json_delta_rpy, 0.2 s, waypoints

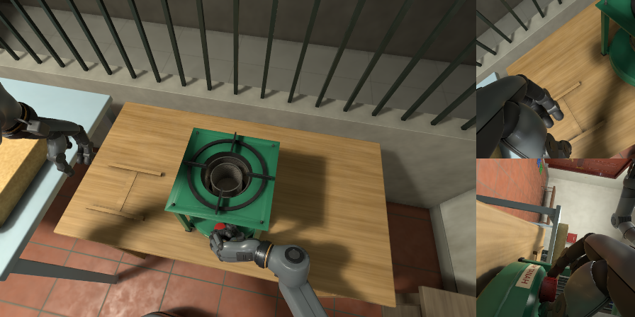R 533 -120 808, 62 64 -46, -64 75 17, 19, tips 17 20 124, 25 68 125, 6 44 74, -13 40 66. L 539 208 1029, -42 -10 -90, -90 -8 42, 29, tips 17 -24 124, 26 -69 125, 6 -69 125, -13 -40 66. Base. Camera 386 -204 1520, 47 12 -87, 27 -96 1

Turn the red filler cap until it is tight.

{"right": {"position": {"x": -0.5, "y": 1.9, "z": 0.0}, "rotation": {"roll": 0.0, "pitch": 0.1, "yaw": -25.9}, "grip": 0.01, "thumb": {"thumb_x": 0.9, "thumb_y": 20.0, "thumb_z": -4.0}, "index": {"index_x": -1.9, "index_y": -18.3, "index_z": -5.7}, "middle": {"middle_x": 0.0, "middle_y": -0.1, "middle_z": -2.5}, "ring": {"ring_x": -0.1, "ring_y": 0.7, "ring_z": -3.2}}, "left": {"position": {"x": 0.3, "y": 0.1, "z": 0.0}, "grip": 0.31, "thumb": {"thumb_x": -0.1, "thumb_y": 0.0, "thumb_z": 0.8}, "index": {"index_x": 0.3, "index_y": 0.1, "index_z": 0.0}, "middle": {"middle_x": 0.0, "middle_y": -0.7, "middle_z": -0.8}, "ring": {"ring_x": -0.2, "ring_y": 0.0, "ring_z": -0.3}}}
